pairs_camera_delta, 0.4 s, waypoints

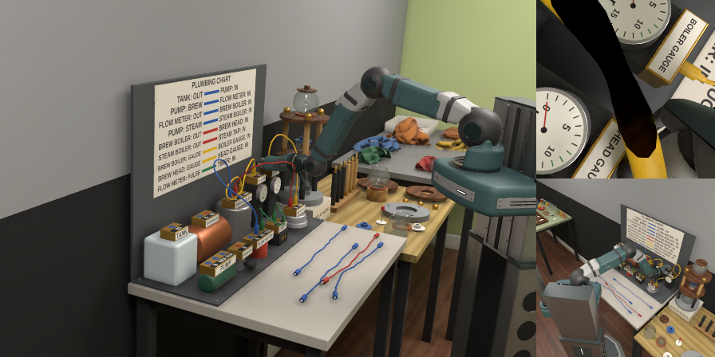R -2 -56 2303, -23 -11 97, -97 -4 -24, 0, tips 16 37 105, 18 58 108, 7 45 63. Base. Camera 777, 6 -96 -27

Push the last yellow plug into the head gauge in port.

position x=-2 y=-4 z=-1 rotation rx=-0.5 ry=+0.0 rz=-0.1 thumb thumb_x=+6 thumb_y=+24 thumb_z=-18 index index_x=+6 index_y=-26 index_z=-20 middle middle_x=+0 middle_y=+0 middle_z=+0 | base forward=+0 left=+0 turn_left=+0.0
